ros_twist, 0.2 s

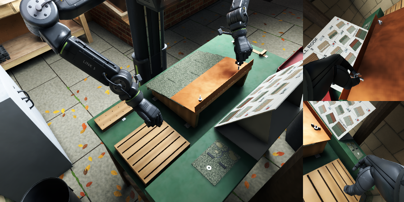R 370 -382 1001, -1 1 -100, 96 29 0, 29, tips 12 10 104, 13 68 105, 5 36 62, -8 34 56, -18 33 50. L 393 141 987, 19 0 -98, -81 57 -16, 3, tips 13 -28 104, 13 -50 105, 5 -38 53, -9 -36 47, -18 -35 43. Base. Camera 724 -628 1625, -53 38 -76, 65 76 -8

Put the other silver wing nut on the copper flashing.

right_twist: {linear: {x: 0.000, y: 0.000, z: 0.000}, angular: {x: 0.00, y: 0.00, z: 0.00}}
right_gripper: {position: 0.029}
right_thumb: {thumb_x: 0.000, thumb_y: 0.000, thumb_z: 0.000}
right_index: {index_x: 0.000, index_y: 0.000, index_z: 0.000}
right_middle: {middle_x: 0.000, middle_y: 0.000, middle_z: 0.000}
right_ring: {ring_x: 0.000, ring_y: 0.000, ring_z: 0.000}
right_little: {little_x: 0.000, little_y: 0.000, little_z: 0.000}
left_twist: {linear: {x: 0.002, y: -0.003, z: -0.009}, angular: {x: 0.00, y: 0.00, z: 0.00}}
left_gripper: {position: 0.000}
left_thumb: {thumb_x: 0.000, thumb_y: 0.000, thumb_z: 0.000}
left_index: {index_x: 0.000, index_y: 0.000, index_z: 0.000}
left_middle: {middle_x: 0.000, middle_y: 0.000, middle_z: 0.000}
left_ring: {ring_x: 0.000, ring_y: 0.000, ring_z: 0.000}
left_little: {little_x: 0.000, little_y: 0.000, little_z: 0.000}
cmd_vel: {linear: {x: 0.000, y: 0.000}, angular: {z: 0.00}}
